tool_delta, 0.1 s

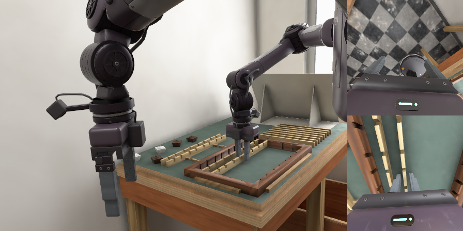R 225 414 1072, 0 100 0, 74 1 -68, 22. L -102 226 471, 0 100 0, 8 0 100, 110. Base. Camera 462, -2 22 98, 100 8 0

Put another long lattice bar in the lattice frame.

R500500499500500500499 L500500500
